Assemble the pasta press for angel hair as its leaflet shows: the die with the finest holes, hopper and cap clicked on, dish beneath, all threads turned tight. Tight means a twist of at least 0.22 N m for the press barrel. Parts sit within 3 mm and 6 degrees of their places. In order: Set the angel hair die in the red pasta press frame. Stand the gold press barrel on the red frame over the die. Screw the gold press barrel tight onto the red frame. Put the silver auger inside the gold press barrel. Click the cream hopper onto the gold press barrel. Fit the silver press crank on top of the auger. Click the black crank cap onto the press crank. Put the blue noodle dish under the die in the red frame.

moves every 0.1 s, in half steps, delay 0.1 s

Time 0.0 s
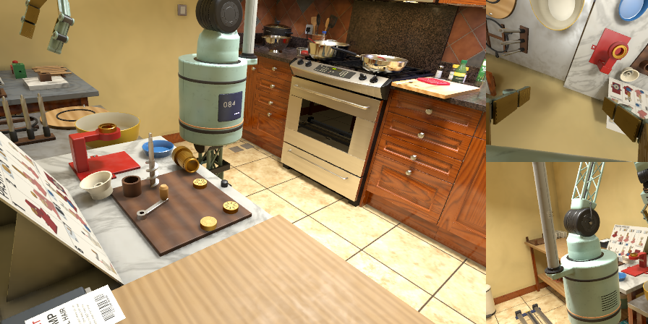C525 R353535505466591475575510435176e431358565

hold
B501500500
B504500500
B508500500
B512500500
B516499500
B521499500
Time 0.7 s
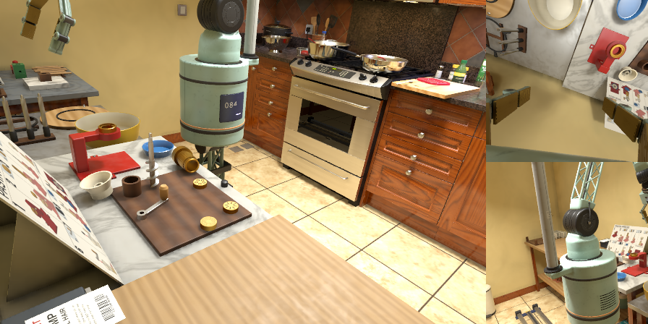C525 R356535503466591475575510435176e433358562

B524500500
B528500500
B531499500
B535499500
B539500501
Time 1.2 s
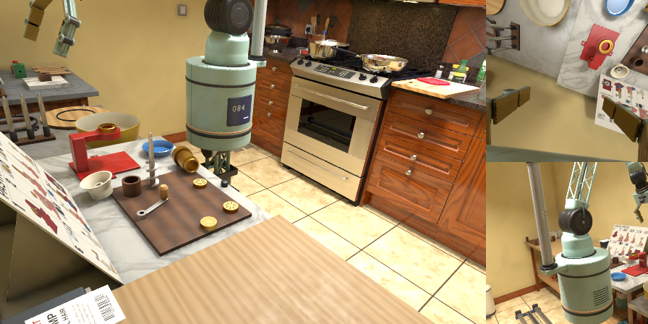C525 R364535492466591475575510435176e441358551

B542499500
B545499500
B548499500
B551499500
B554499500
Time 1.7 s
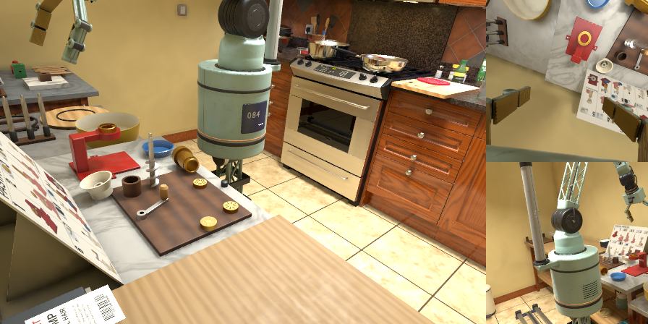C525 R379535473466591475575510435176e456358532

B556499501
B558499501
B561498500
B563499500
B564499500
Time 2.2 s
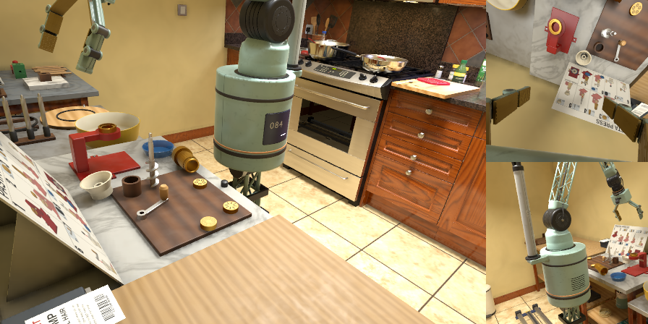C525 R399535448466591475575510435176e476358508

B566498500
B568498500
B569499500
B569499501
B570498501
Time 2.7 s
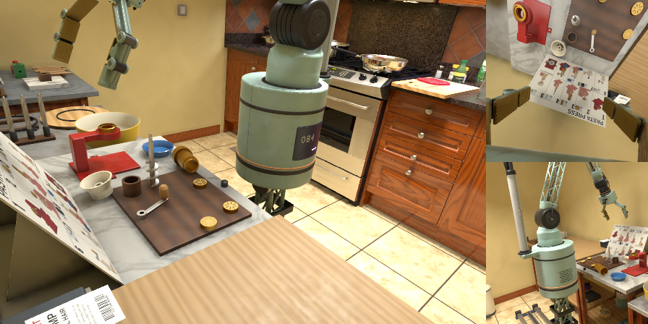C525 R422535419466591475575510435176e499358479

B570498500
B570498500
B570499500
B570499500
B570498500
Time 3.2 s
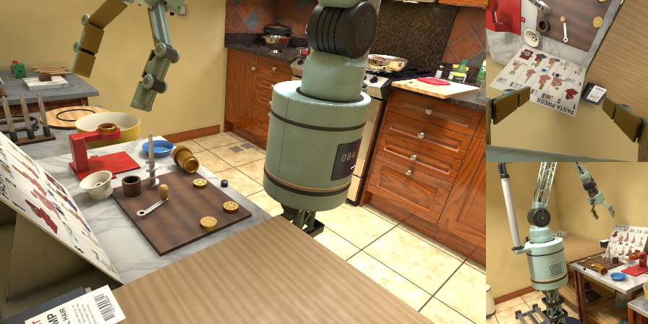C525 R446535389466591475575510435176e523358448

B570498500
B568498501
B566498501
B565499500
B564499500
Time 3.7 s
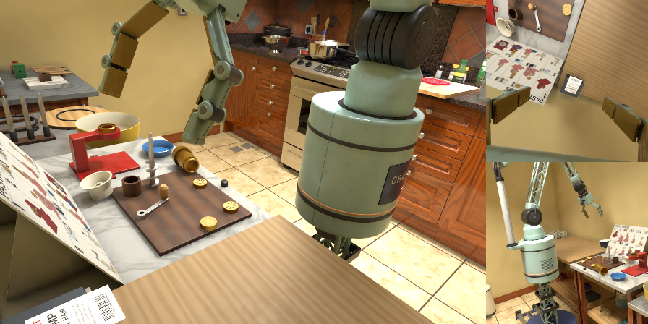C525 R469535358466591475575511435176e546358418

B562498500
B560498500
B558499500
B556499501
B553498501
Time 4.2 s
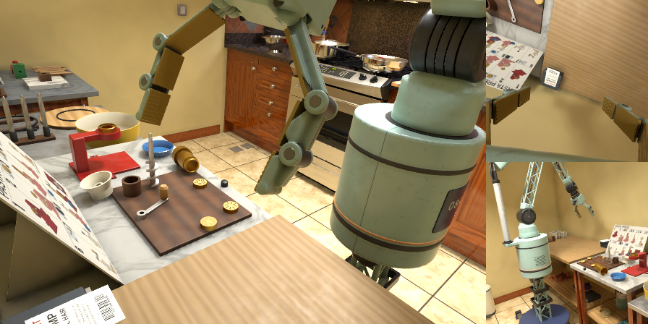C525 R490535332466591475575510435176e567358392

B550499500
B547499500
B544498500
B540499500
B537500500
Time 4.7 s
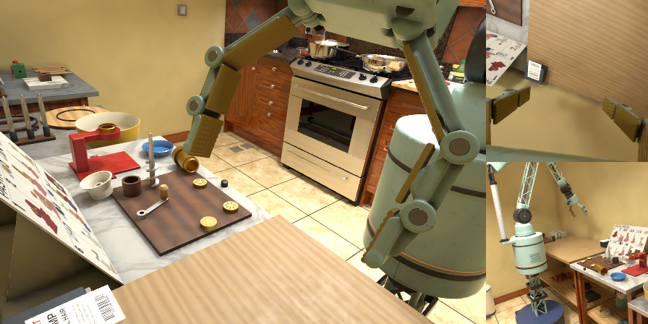C525 R507535310466591475576511435176e584358370

B534499500
B530499500
B526499500
B523499500
B519500500
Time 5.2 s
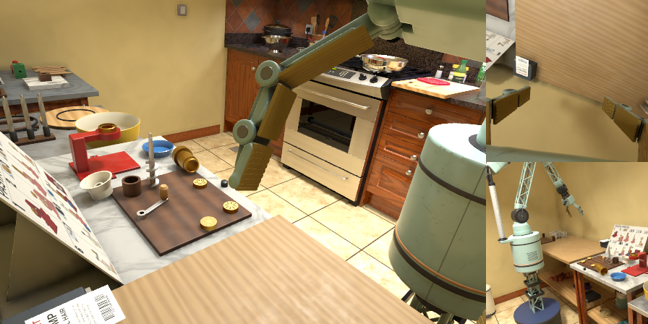C525 R519535296466591475576511435176e595358356

B515500500
B511500500
B507499500
hold
hold
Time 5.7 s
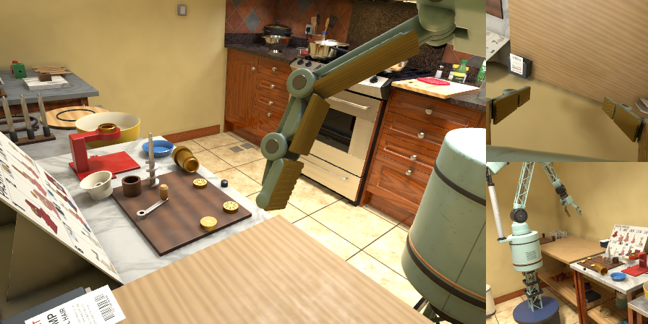C525 R523535290466591475576511435176e600358350

hold
hold
hold
hold
hold
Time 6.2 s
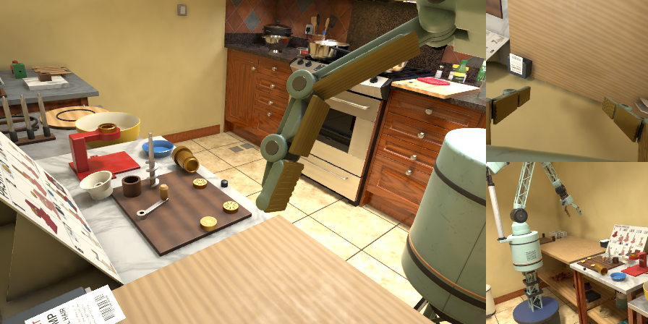C525 R523535290466591475576510435176e600358350

R500498500497500500500
R500494500493500501500
R500490500487500502500
R500486500483502503500
R500484500480502503500
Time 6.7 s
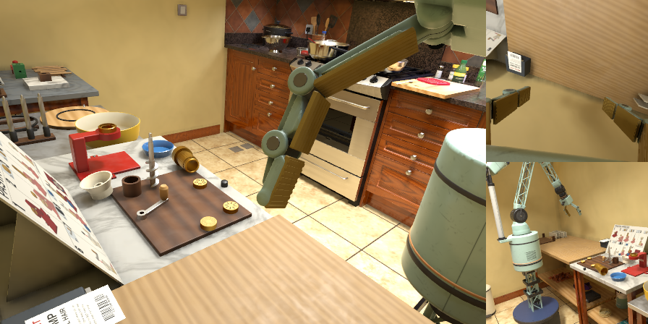C525 R523533290465588469575507434176e600357352

R500482500480502503500
R499484499482500504500
R501488499484500504500
R500492500489502503500
R500494500493500501500
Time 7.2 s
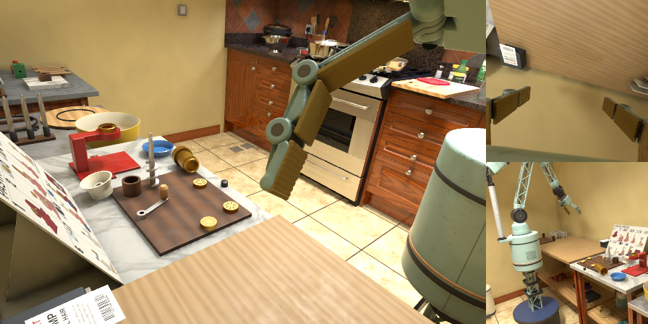C525 R523529290461581456574499433176e601356357

hold
R500500500
hold
hold
R489506511497508497493
R476516527494516492472
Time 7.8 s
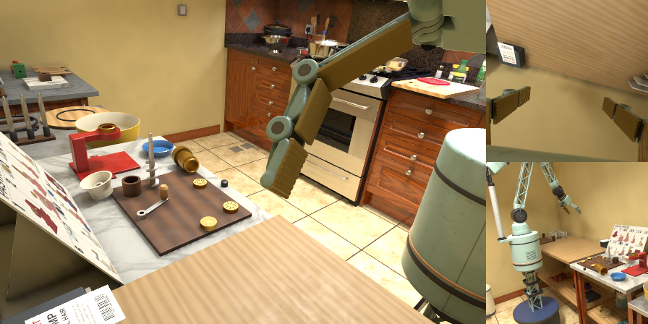C525 R523529290461580455574498433176e601356358

R454530553489530486500
R437540573483544480460
R427546583480554478461
R424548586479558476460
R427544583476560476470
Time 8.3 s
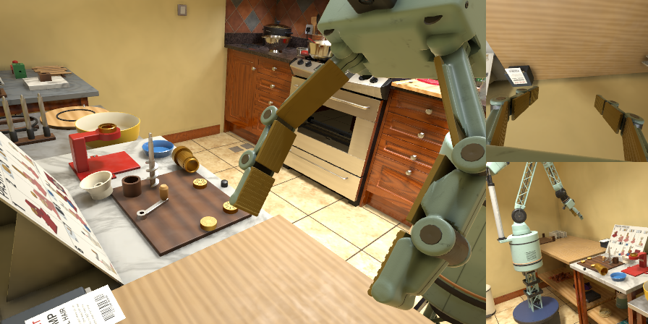C525 R510537305459580457547478414137e586361361

R429542578476560479466
R433540577474560480500
R433540574472560480475
R434540576470560482500
R437540573470560482480
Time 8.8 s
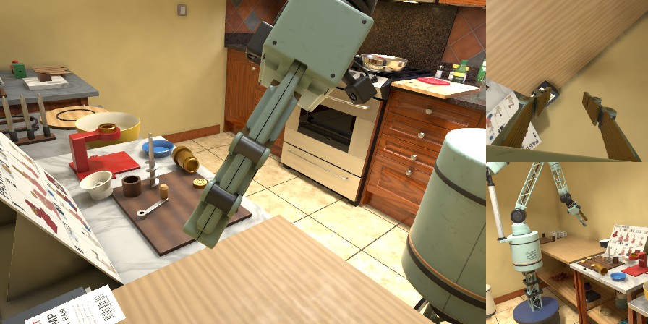C525 R492550327454579459489449415080e564370370

R446540575470558482500
R454540581469558481500
R468540584469558481500
R482540584469556481500
R498538585467556479500
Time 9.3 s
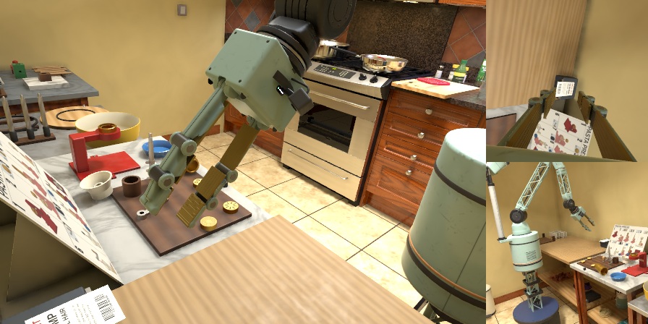C525 R479561349447576462439435454060e547381383

R509538588467556479500
R518538588467556479500
R522540586469556478500
R523540587467556479500
R522538589467556479500
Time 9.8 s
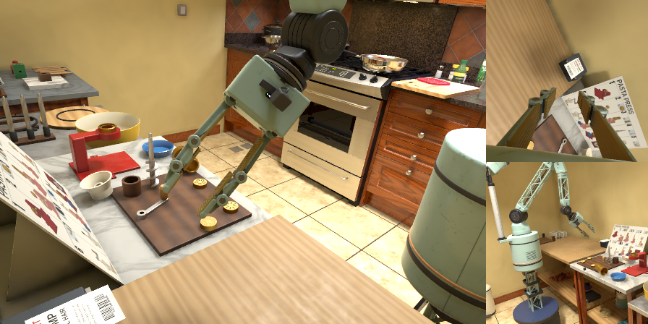C525 R482572373443575466418445515060e537391401

R522540592467556479500
R525542592466556481500
R525544597466556483500
R525544600467556485500
R524546596470552485500
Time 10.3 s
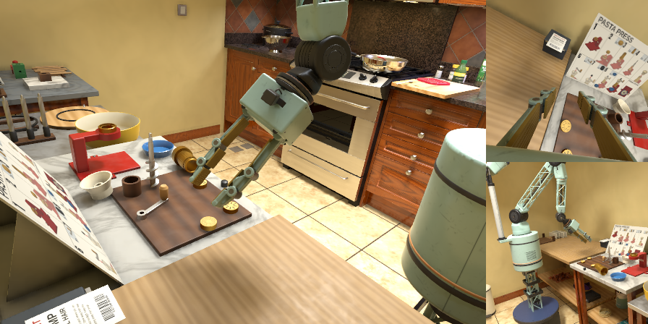C525 R490583399439574472435474571060e530403426

R519546586476544488500
R511544561482532490500
R503538534487522493500
R497528514496512496500
R496516507499506499500
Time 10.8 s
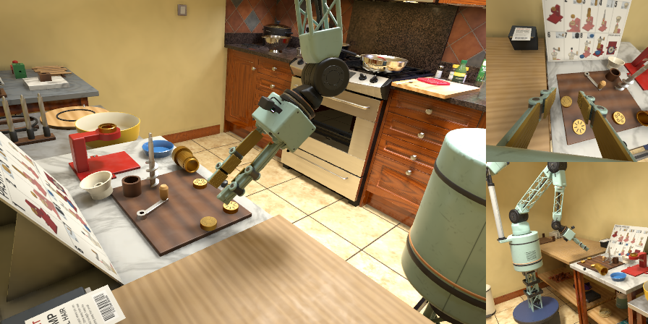C525 R494595418437574477464499593060e527416448

R497506503
hold
R501500499501500499500
hold
hold
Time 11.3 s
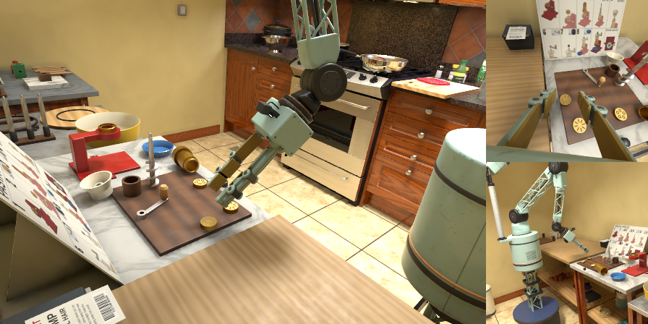C525 R494597419437574477467500594060e526419448

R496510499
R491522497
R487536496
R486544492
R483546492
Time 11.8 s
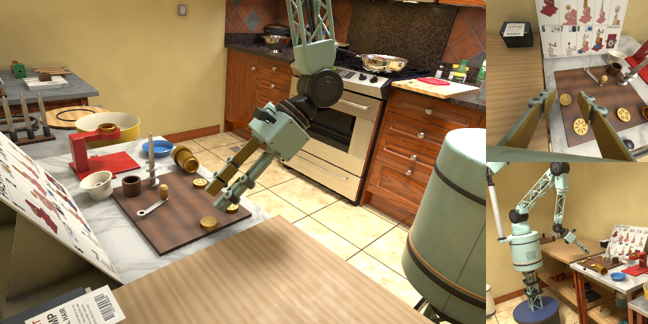C525 R492602418437574478467500594060e523423448

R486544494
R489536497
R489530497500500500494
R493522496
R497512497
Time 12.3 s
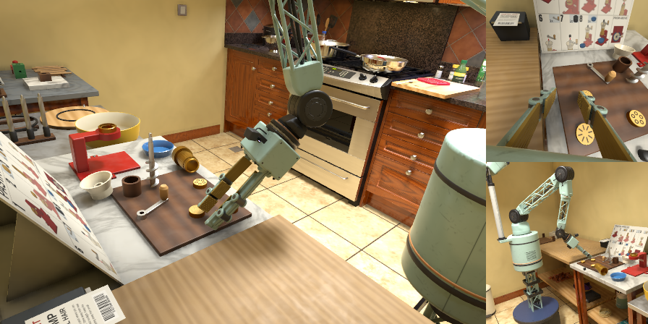C525 R488613417437574477466501594059e515435448

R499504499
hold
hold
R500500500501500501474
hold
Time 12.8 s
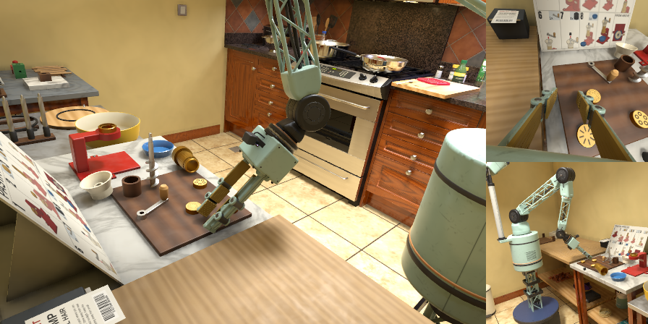C525 R488614417437574477467500594054e514437448

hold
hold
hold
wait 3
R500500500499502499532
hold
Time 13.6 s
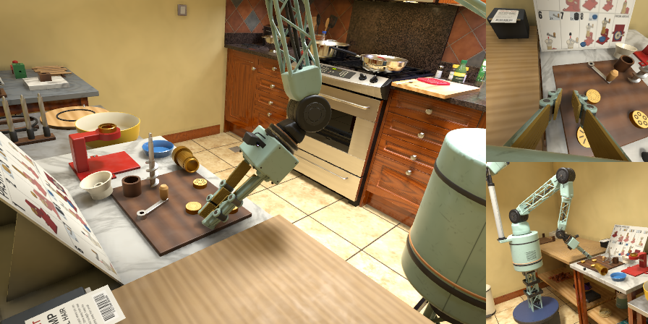C525 R488614417437574478467500594028e514437448

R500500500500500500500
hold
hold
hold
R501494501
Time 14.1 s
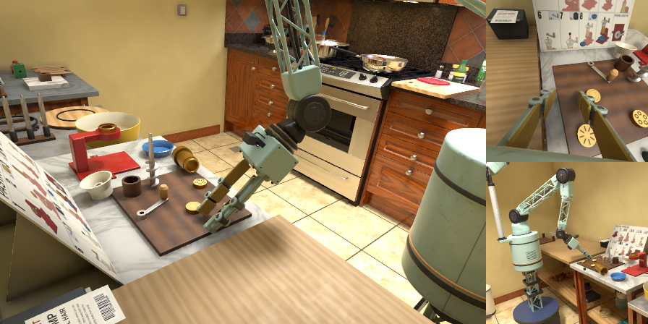C525 R488614417437574478467500594060e514437447

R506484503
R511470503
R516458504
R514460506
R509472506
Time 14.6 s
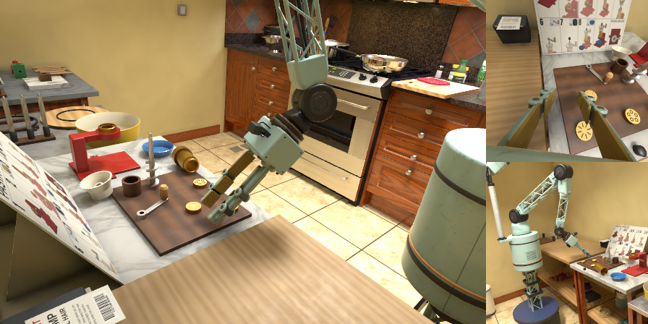C525 R491607417437574478467500595060e517431448

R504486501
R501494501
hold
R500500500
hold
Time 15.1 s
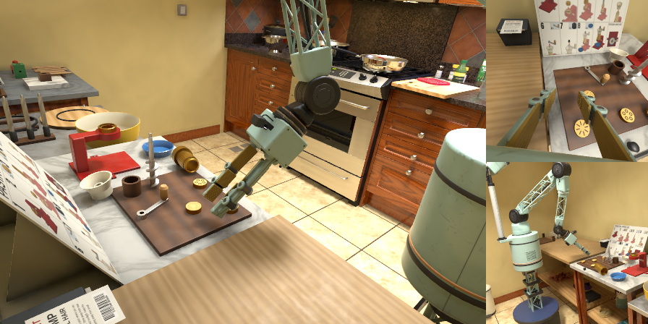C525 R492604418437574478467500594060e521426448

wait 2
R492500511
R482500524
R472500537
R464500546
R462500550
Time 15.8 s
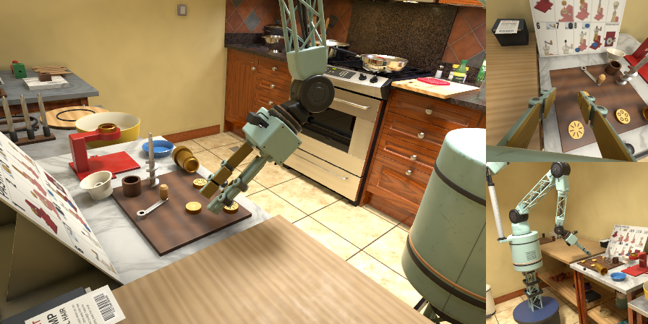C525 R488604423437574478467500594060e523425451

R465498547
R475498534
R485500521
R493500510
hold
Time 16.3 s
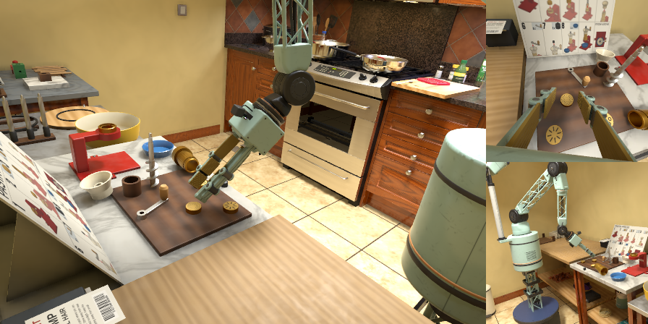C525 R480604433437574477467501594060e527424457

hold
hold
hold
R497508497
R493518496
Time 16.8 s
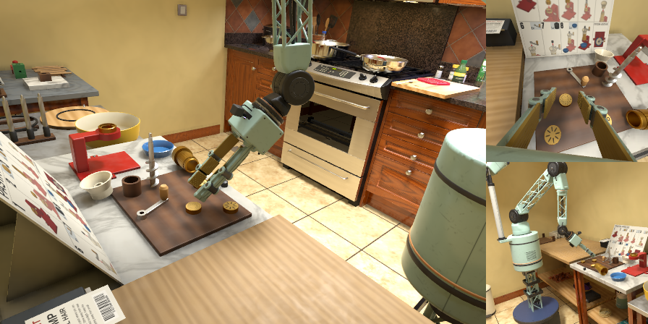C525 R480604434437574478467500594060e527423456

R489528497
R487532496
R487532496
R490528496500500500494
R493520499
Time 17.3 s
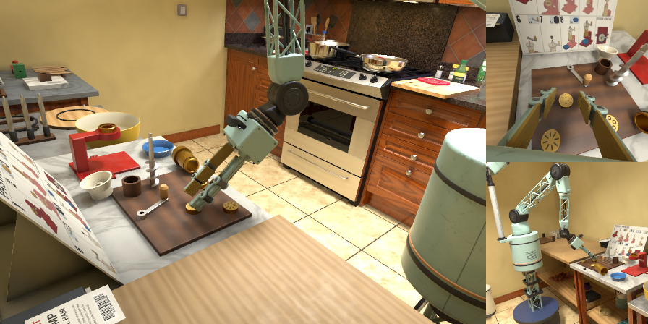C525 R477611433437574477467501594060e522431456

R496512499
hold
hold
hold
R500500500500500500474
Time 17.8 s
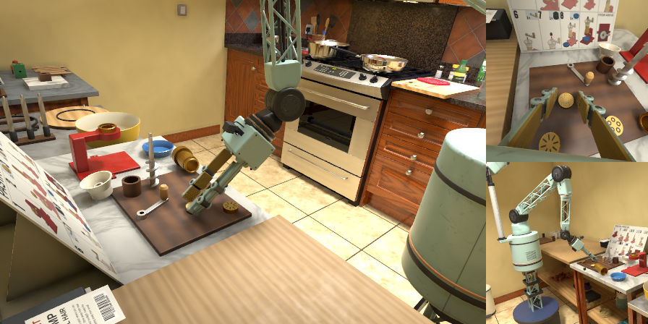C525 R476614433437574477467501594054e520434457

hold
hold
hold
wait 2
R500488500
R499472501503500500500
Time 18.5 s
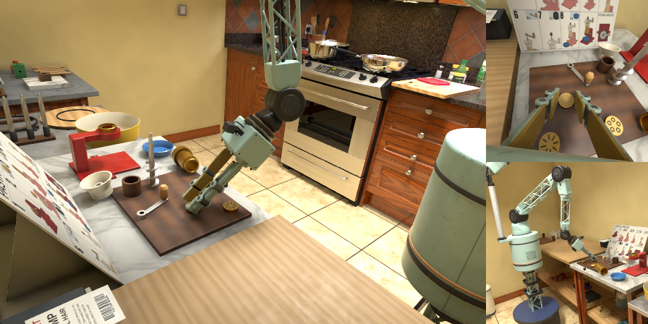C525 R476614433437574477467501594041e520434457

R490442510507504501500
R478416523511510503500
R465404539518514501500
R452400549524520504500
R445402553527526504500
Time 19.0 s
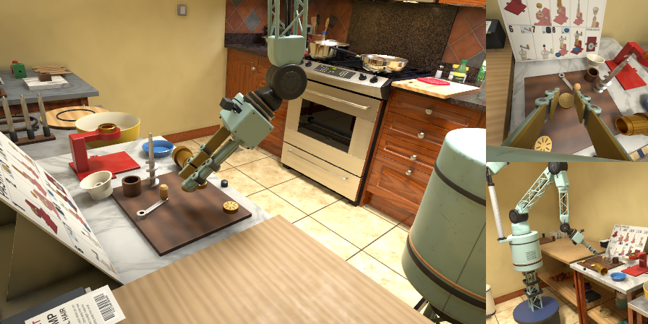C525 R472597438435575487472493596041e528416448

R445404556525532503500
R444408557521534504500
R438412560518536504500
R427432563516540504500
R417452564510542504500
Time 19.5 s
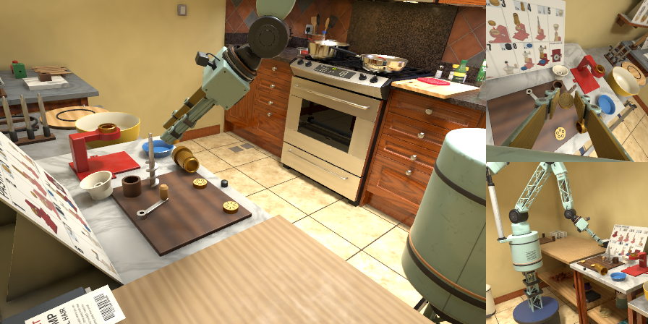C525 R457572454434573517498475597041e538395430

R409480565503540506500
R407500563499540504500
R402516563494540506500
R402522563489540509500
R400524565486536511500
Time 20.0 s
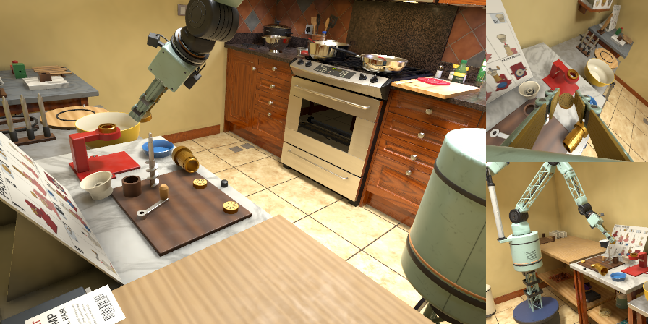C525 R433568472444573539534476591041e531401424

R400524565485532513500
R407524560485528516500
R417522556487522516500
R435520543492514514500
R454520527493510510500
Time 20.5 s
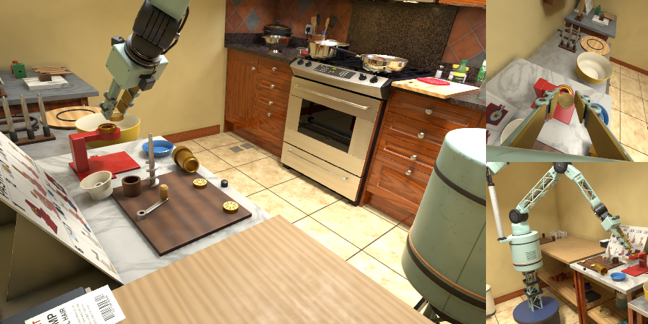C525 R408575489450575544561494579041e519418430

R473516516496506507500
R485512507499502504500
R494508503
R497502500499500501500
hold
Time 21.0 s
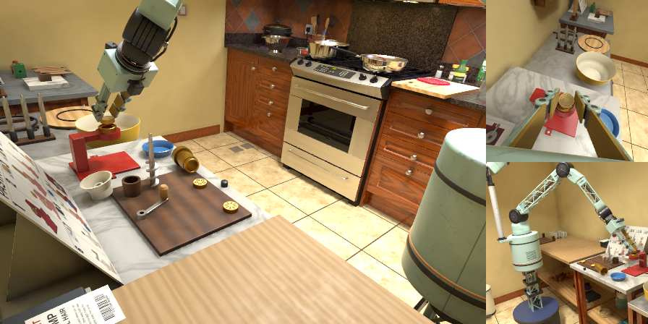C525 R401579494449574544565500576041e515425433

hold
hold
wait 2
R500504500
R499506501
R499510501
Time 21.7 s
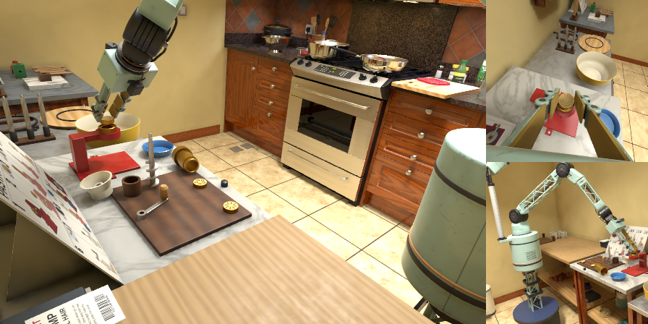C525 R401580494449574543565501576041e515425434

R500512500
R500512500
R500510500
R500506500
R500504500
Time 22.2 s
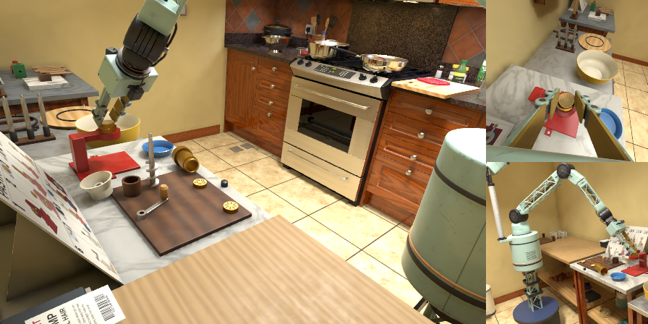C525 R401583494449574543565501576041e514428434

R500502500
R500502500
hold
hold
hold
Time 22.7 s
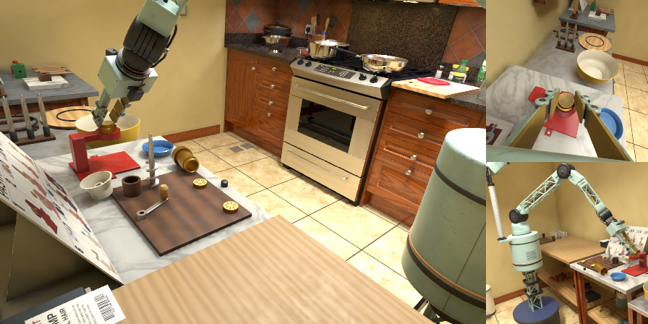C525 R401583494449574543565501576041e514428434

R500502500500500500515
hold
R500500500
hold
hold
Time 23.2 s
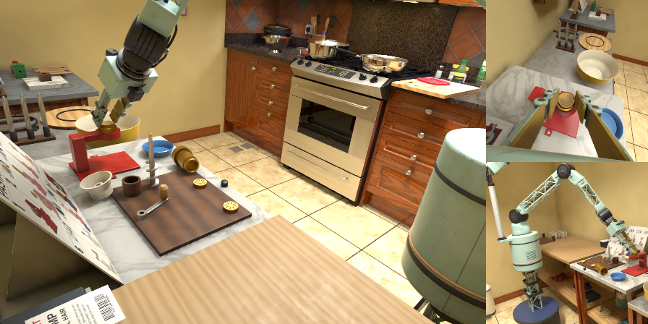C525 R401584494449574543565501576050e514428434

hold
hold
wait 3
R507492496
R517484489500502500500
R544474481500504500500
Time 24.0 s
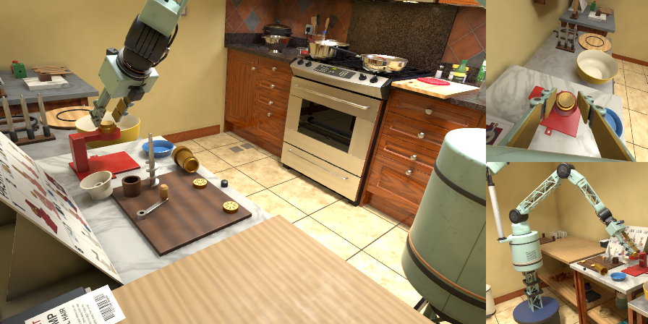C525 R402582493449574543565501576056e514427434

R573476474499508499506
R602492476500516497500
R617518483499522496513
R623534489499524496500
R626538492501526496505
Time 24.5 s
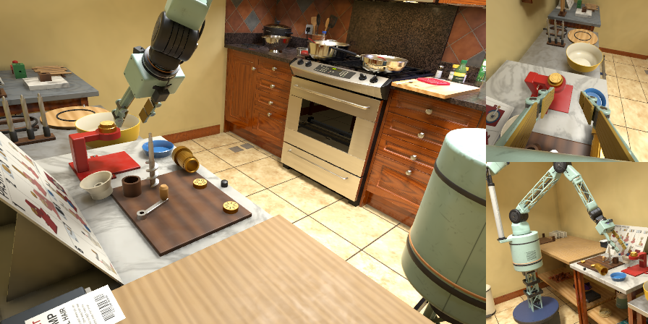C525 R426581487454574548574502568069e520416429

R624540490503526497500
R623542495503526497500
R615540497501524496500
R600540498503520494500
R575540501501514493500
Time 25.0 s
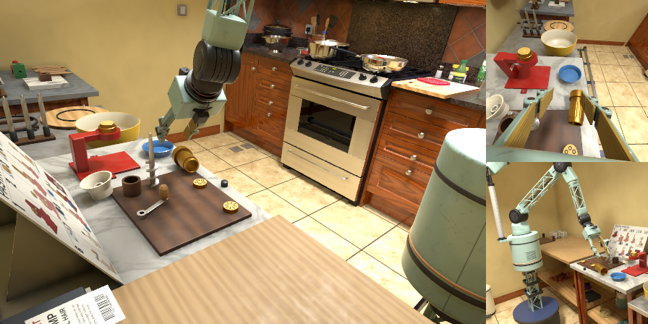C525 R458591484463574557586503552074e520415427

R548540505501510493500
R521530507
R504518504
R500508503
hold
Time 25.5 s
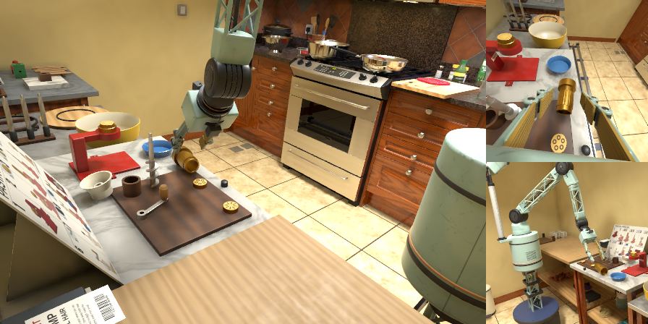C525 R466598485468574559588500547074e517420428

hold
hold
hold
R499512504
R497526509
R493540513
